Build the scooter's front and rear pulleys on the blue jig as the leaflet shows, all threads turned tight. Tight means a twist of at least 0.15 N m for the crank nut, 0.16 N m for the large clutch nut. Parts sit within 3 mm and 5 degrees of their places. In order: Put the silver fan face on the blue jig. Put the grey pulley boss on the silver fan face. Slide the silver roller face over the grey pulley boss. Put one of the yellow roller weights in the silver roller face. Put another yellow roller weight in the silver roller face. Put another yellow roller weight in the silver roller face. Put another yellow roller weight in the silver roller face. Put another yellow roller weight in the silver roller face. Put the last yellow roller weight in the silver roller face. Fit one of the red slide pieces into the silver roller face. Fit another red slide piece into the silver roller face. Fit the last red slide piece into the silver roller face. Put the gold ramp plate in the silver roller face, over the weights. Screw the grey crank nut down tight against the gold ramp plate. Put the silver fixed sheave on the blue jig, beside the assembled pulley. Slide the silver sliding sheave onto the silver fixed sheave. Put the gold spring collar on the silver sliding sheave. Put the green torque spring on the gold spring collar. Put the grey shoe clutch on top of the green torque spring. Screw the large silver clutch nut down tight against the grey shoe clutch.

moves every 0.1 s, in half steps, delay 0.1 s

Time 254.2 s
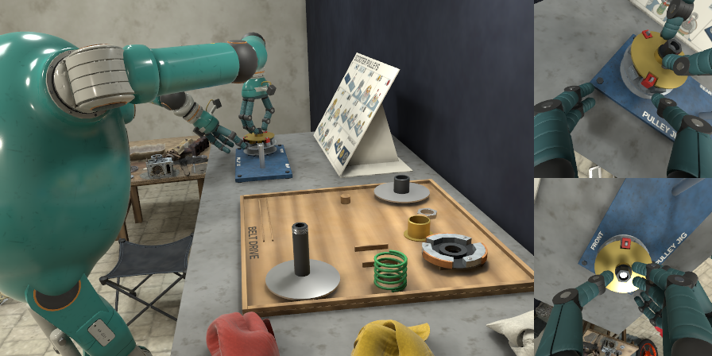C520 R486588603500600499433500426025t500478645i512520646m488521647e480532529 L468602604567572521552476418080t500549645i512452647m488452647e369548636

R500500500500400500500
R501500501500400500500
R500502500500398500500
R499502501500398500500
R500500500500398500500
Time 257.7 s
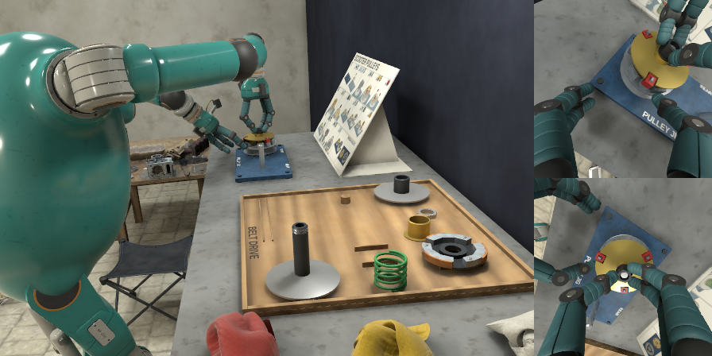C520 R486588603501600499590500543011t500486645i512514646m488514647e481531529 L468602604567572521552476418080t500549645i512452647m488452647e369548636

R501500501500606500500
R501500501500606500500
R501500501500606500500
R501500501500606500500
R501500501500608500500
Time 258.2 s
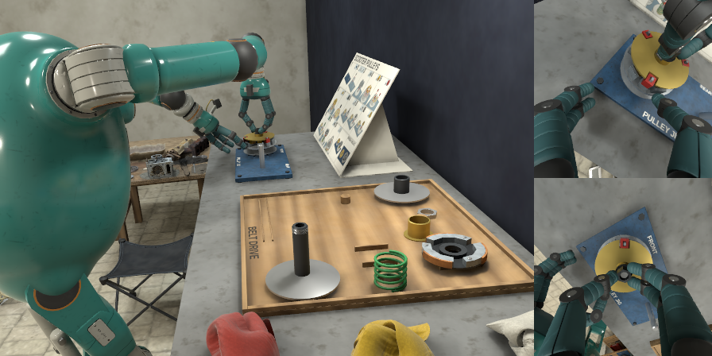C520 R486588603500600499590500456011t500486645i512514646m488513646e480531529 L468602604567572521552476418080t500549645i512452647m488452647e369548636

R501500501500606500500
R501500501500606500500
R503500500500606500500
R503500500500606500500
R501500499500606500500e501510499 Lt500495501
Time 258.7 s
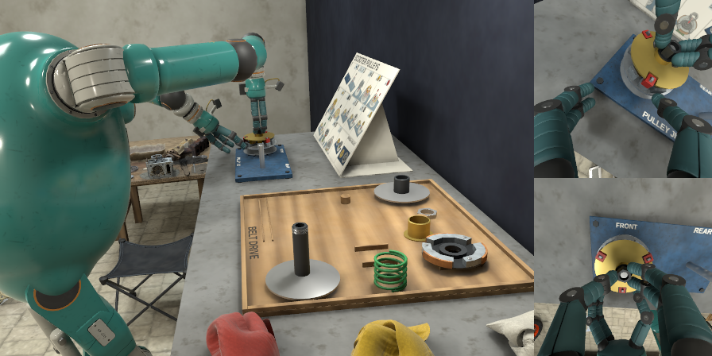C520 R486588604500600499510499400011t500485645i512514646m488513646e480531529 L468602604567572521552476418080t500549645i512452647m488452647e369548636

R501500499500606500500
R501500499500606500500
R501500499500606500500
R501500499500606500500
R501500499499606501500 Lt500496500
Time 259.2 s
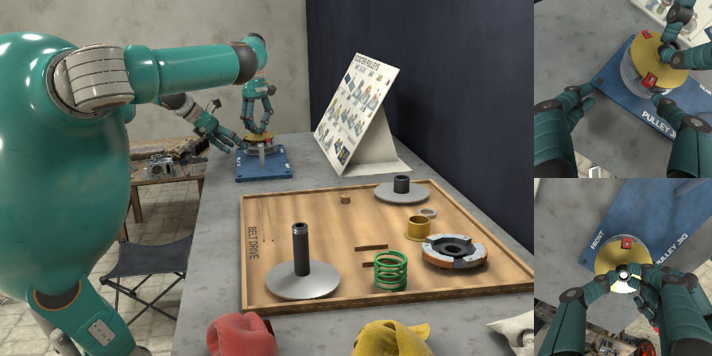C520 R486588603500600500421500439011t500485645i512513646m488513646e480533529 L468601604567572521551476418079t500549646i512452647m488452647e369548636

R501500499499606501500
R500500497499602499500
R500500497499584499500
R501500499500560500500t500511495i500494498
R501500499500532500500
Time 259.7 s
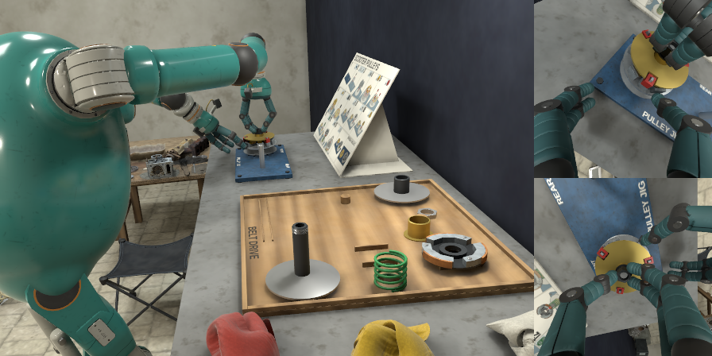C520 R486588603500600499404500528011t500485645i512513646m488513646e480533529 L468602604567572521552476418080t500549646i512452647m488452647e369548636

hold
hold
R500500500499498501500t500508497i500495498m500493498
R500500500499494501500t500503499i500498499m500498499
R500500500499484499500t500499500i500501500m500501500
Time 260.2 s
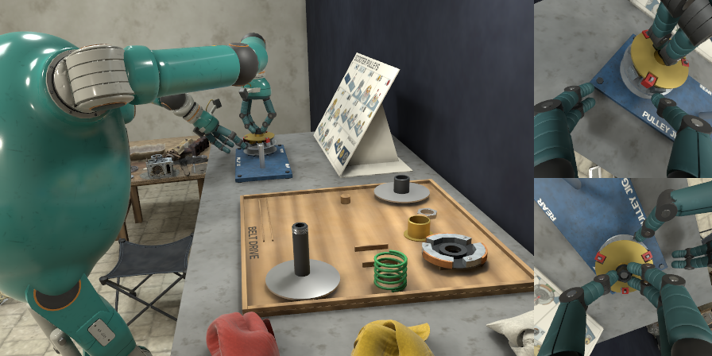C520 R486588603500600500409500541011t500486645i512514646m488513647e480533529 L468602604567572521552476418079t500549646i512452647m488452647e369548636

R500500500499470499500t500498500i500502500m500502500
R500502500500442500500t500497500i500503500m500504500
R500502500500416500500t500496500i500504500m500505500 Lt500497500
R501502501500404500500t500496500
R502500504500402500500t500498500m500503500
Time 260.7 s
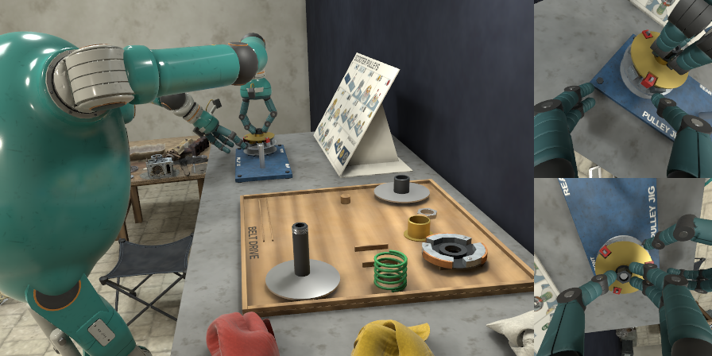C520 R486588603500600499400500499018t500482645i512517646m488517647e481533529 L468602604567572521552476418080t500549646i512452647m488452647e369548636

R500500503499400501500t500499500i500502500
R500500503499400501500t500499500
R500500503500400500500
R500500503501402501500
R500500500501402501500
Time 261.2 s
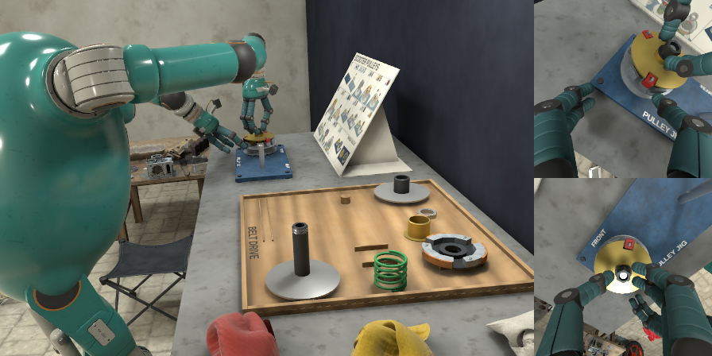C520 R486588603500600499442499419024t500479645i512520646m488520647e480532529 L468602604567572521552476418080t500549645i512452647m488452647e369548636

R500500500500404500500
R501502501500420500500
R500502503500442500500
R500502500500470500500
R500500500500490500500
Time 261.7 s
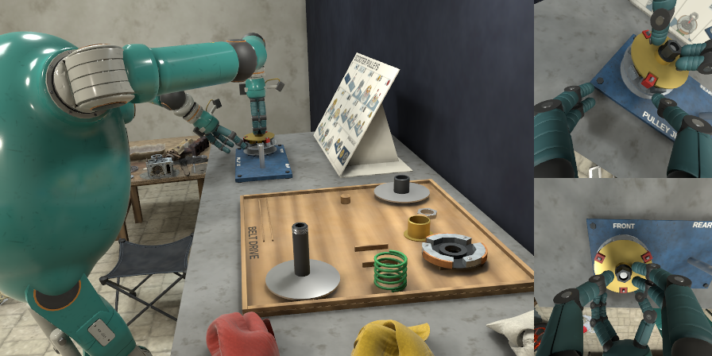C520 R486588603500600499517499401024t500479645i512520646m488520647e480531529 L468602604567572521552476418080t500549645i512452647m488452647e369548636

hold
hold
Lt500496501
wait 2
R502500504t500504500i500495500m500494500
R502500504500502500500 Lt500496500
Rt500504500
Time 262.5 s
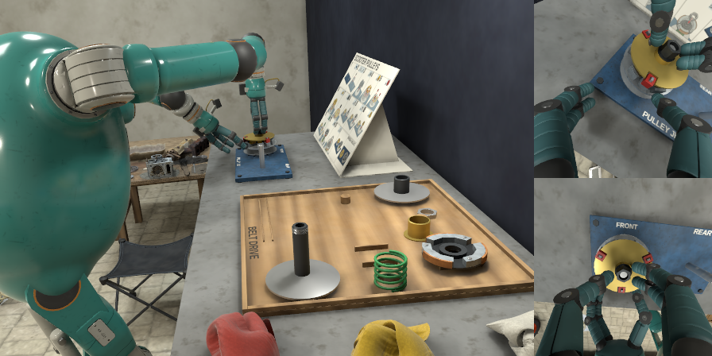C520 R486588604500600499521499402023t500479645i512519646m488519647e480531529 L468601604567572521552476418080t500549646i512452647m488452647e369548636

R501502501500502500500t500504500i500495500m500494500
R501502501500504500500t500504500i500501500m500494500
R501502501500504500500t500504501i500501500m500499500
Rt500504499i500495499m500495498
R501502501500502500500t500515493i500485495m500486494
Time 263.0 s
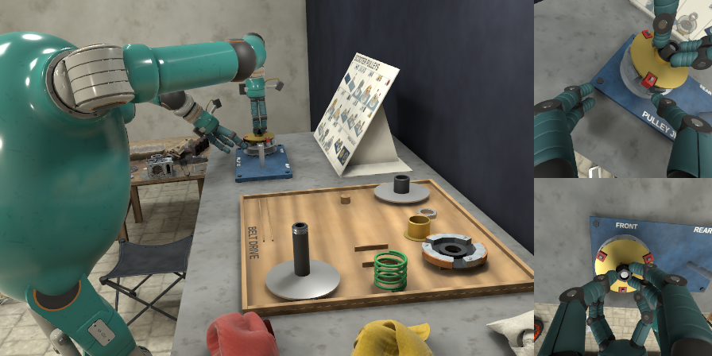C520 R486588604500600499519499402013t500485646i512517647m488513648e480531530 L468601604567572521552476418079t500549646i512452647m488452647e369548636

Rt500521488i500479491m500480490
R501500501500502500500i500482492
R500500500t500521489i500481492m500479491
R500500500500502500500 Lt500497500
R497500500501508501500
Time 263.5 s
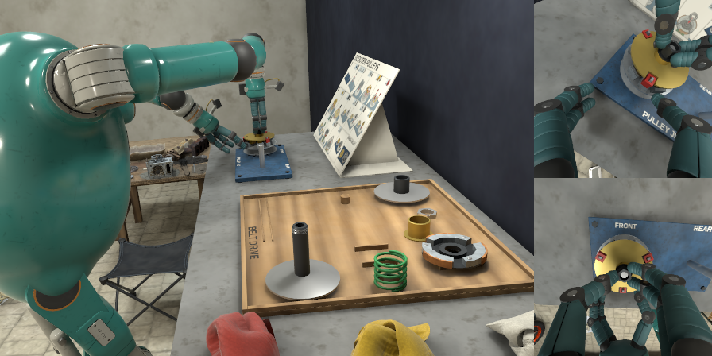C520 R486588604500600499517499401010t500486645i512514646m488513647e480531530 L468602604567572521552476418080t500549646i512452647m488452647e369548636

R496500499501516501500
R496500499500524500500t500524487i500479491m500478489
R494500500500530500500t500527485i500477490m500476488
R496500502501532501500t500530482i500476488m500474486
R496500502501534501500
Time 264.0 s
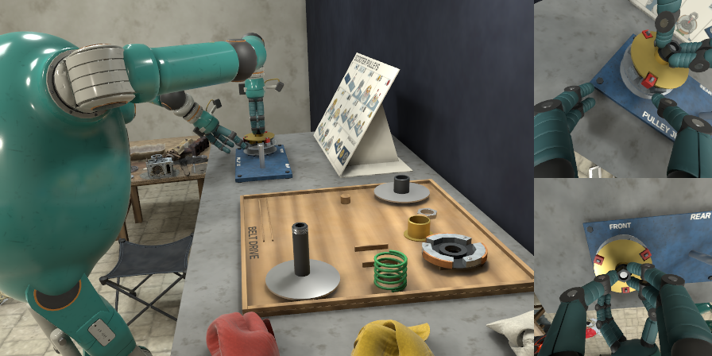C520 R486588603501600499500499400010t500486645i512513647m488512647e480531529 L468602604567572521552476418080t500549645i512452647m488452647e369548636

R496500502501534501500
R496500502501534501500
R496500502501534501500
R494500503500534500500e501510499
R494500503500534500500
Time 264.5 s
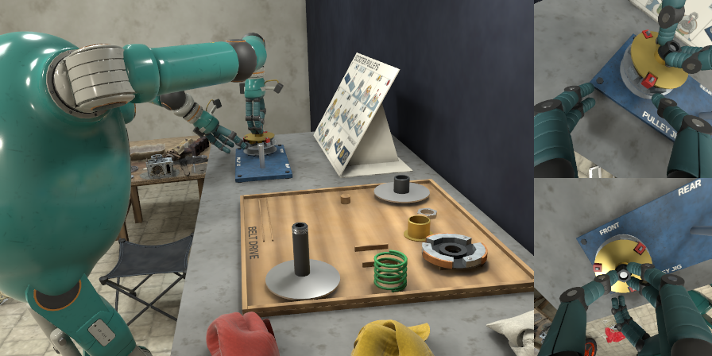C520 R486588603500600499468499405009t500486645i512513647m488512647e480531530 L468602604567572521552476418080t500549645i512452647m488452647e369548636

R494500503503532500500
R494500503503528500500
R494500503501528501500 Lt500496501
R496500504501526501500
R496500504501524499500
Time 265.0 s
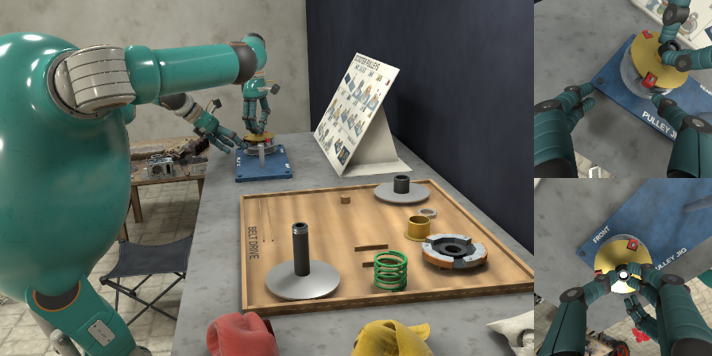C520 R486588603500600498442499419009t500486645i512513647m488512647e480532530 L468602604567572521552476418080t500549645i512452647m488452647e369548636

R496500504501524499500
R496500504503522500500
R496500504503520500500 Lt500496500
R495500506501520499500
R495500506501520499500
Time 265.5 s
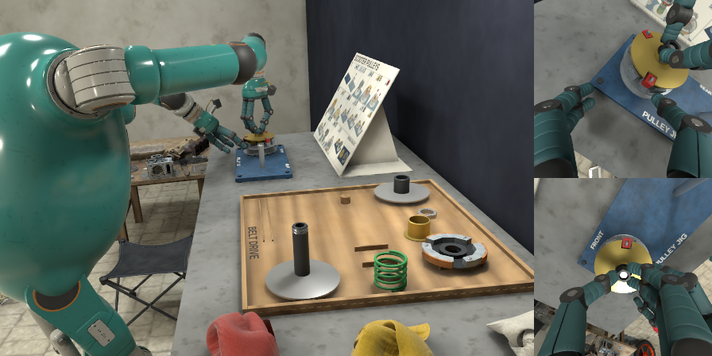C520 R486588603500600499426499433009t500486645i512513647m488512647e480533530 L468602604567572521552476418080t500549646i512452647m488452647e369548636

R495500506503518500500
R495500506503516500500
R495500506501514501500
R495500506500514500500
R495500506501514499500 Lt500497500
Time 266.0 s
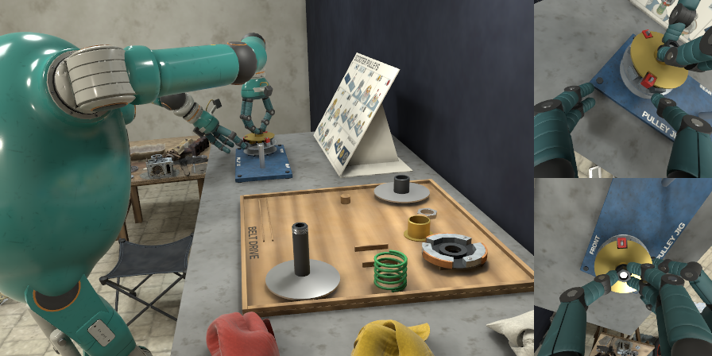C520 R486588603499600498416499445009t500486645i512513647m488512647e480533530 L468602604567572521552476418079t500549646i512452647m488452647e369548636

R495500506503514500500
R496500507503514500500
R496500507501514499500
R496500507501514499500
R496500507501512499500
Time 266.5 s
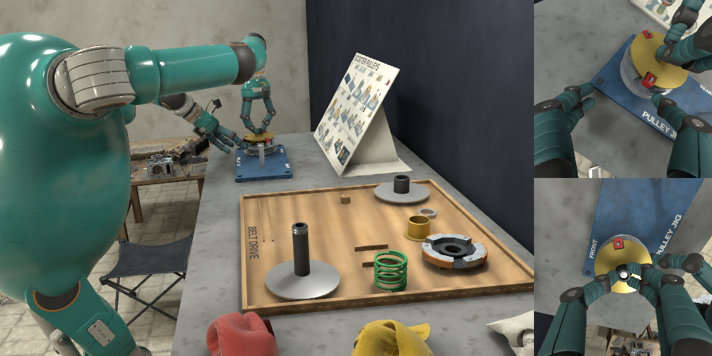C520 R486588603499600498410499457009t500486645i512513647m488512647e479533530 L468602604567572521552476418080t500549645i512452647m488452647e369548636

R496500507503512500500
R496500507503514500500
R496500507501514499500
R495500509503514497500
R495500509504514498500
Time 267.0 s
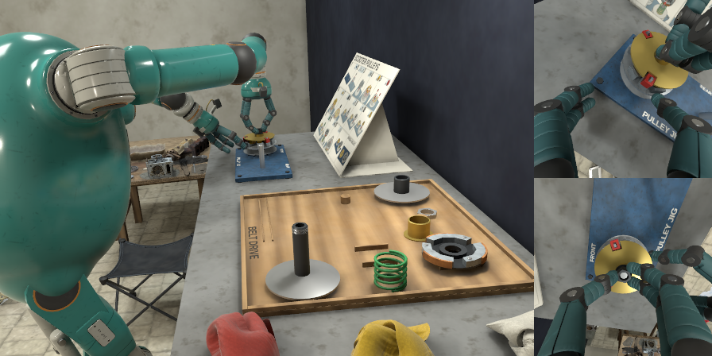C520 R486588603499600498406499467010t500486645i512513647m488513647e479533530 L468601604567572521552476418079t500549645i512452647m488452647e369548636

R495500509503510500500
hold
Lt500498501
hold
hold
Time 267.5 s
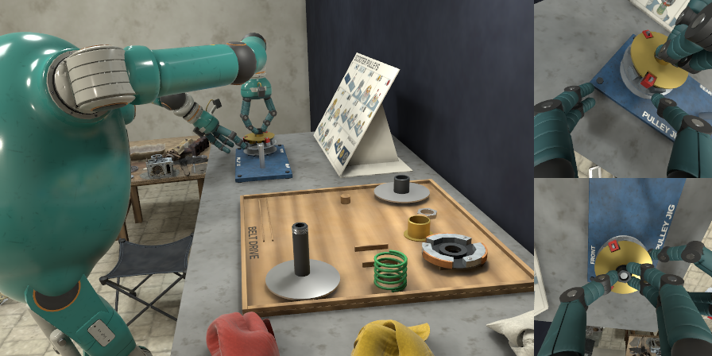C520 R486588603500600498404499472010t500486645i512513647m488513647e479533530 L468601604567572521552476418079t500549645i512452647m488452647e369548636

R496500510503508500500m500472485
R496500510503514500500
R496500510504516498500
R496500510503516497500
R496500510501514499500
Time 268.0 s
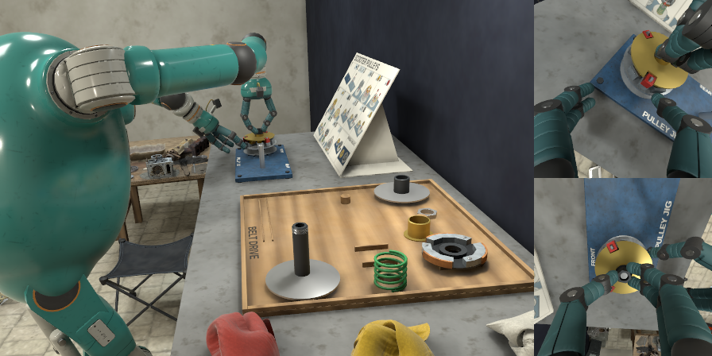C520 R486588603499600498402499480010t500486645i512513647m488514647e480533530 L468601604567572521552476418080t500549646i512452647m488452647e369548636

R496500510503514500500 Lt500498500
R496500510504514498500
R496500510504512498500
hold
hold
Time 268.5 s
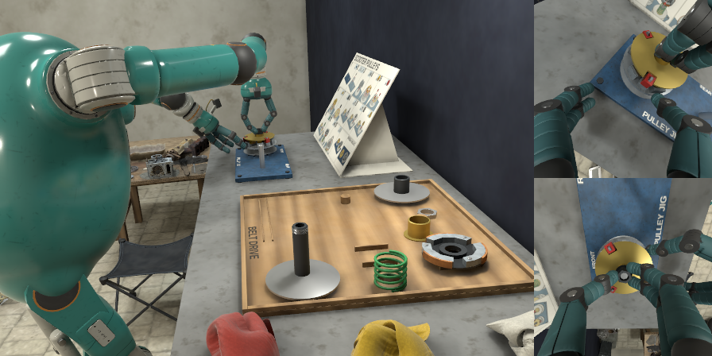C520 R486588603500600498401499489010t500486645i512513647m488514647e480533530 L468601604567572521552476418079t500549646i512452647m488452647e369548636

hold
R499500507503500500500t500516493i500488495m500484494
R500500506503498500500t500499500i500499500m500499500
R499500504503490497500t500498500i500502500m500502500
R499502504503476497500t500497500i500503500m500503500
R502502504501452499500t500497500i500504500m500505500
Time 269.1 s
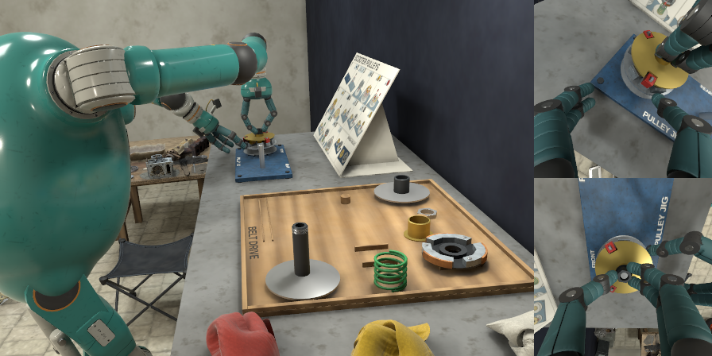C520 R486588603500600499401500484013t500484645i512514647m488514648e480533529 L468602604567572521552476418080t500549646i512452647m488452647e369548636

R500502503500430500500t500495500i500506500m500507500
R500500503500420500500t500496500i500505499m500505499
R501500501500418500500
R501500501500416500500i500501500
R501502501499418501500
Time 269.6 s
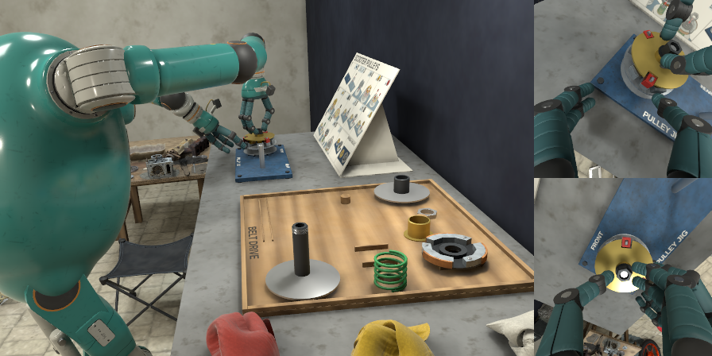C520 R486588604501600499430500429024t500479645i512520646m488521647e480532530 L468602604567572521552476418080t500550645i512452647m488452647e369548636

R500502503499430501500
R499500501501446501500 Lt500497500
R500500500501468501500m500499500
R503502500500490500500
hold
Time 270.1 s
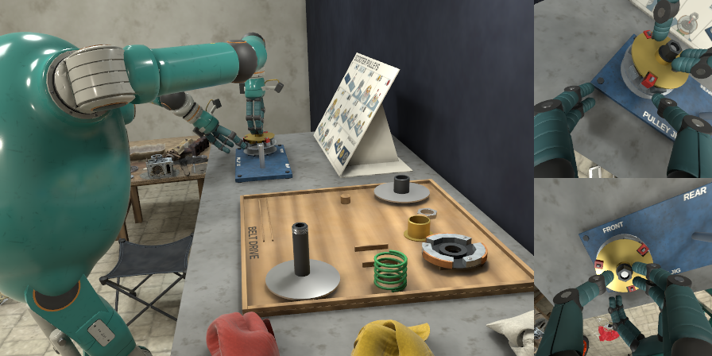C520 R486588604500600499480499402025t500479645i512521647m488521647e480532529 L468602604567572521552476418080t500550645i512452647m488452647e369548636

hold
hold
R503500500t500504500i500495500m500495500
R503500500500498500500
Rt500504500i500495500m500495500
Rt500504500i500495500m500495500 Lt500496501
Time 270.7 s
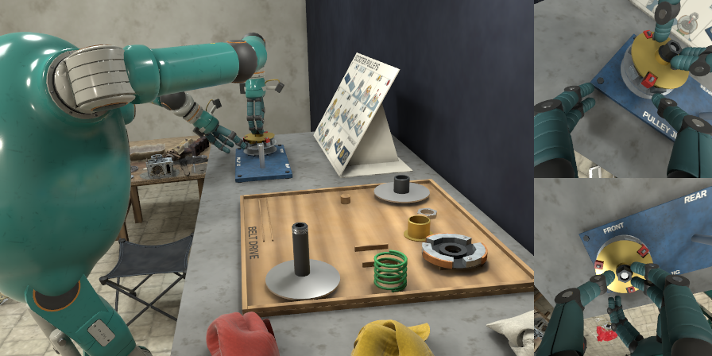C520 R486588604500600499481499402019t500481645i512518647m488517647e480532529 L468602604567572521552476418080t500550645i512452647m488452647e369548636

Rt500504500i500495500m500499500
R501502501500502500500t500504501i500494500
Rt500501500i500499499m500498499
R501502501500500500500t500511495i500491496m500488496
Rt500520489i500483492m500481492
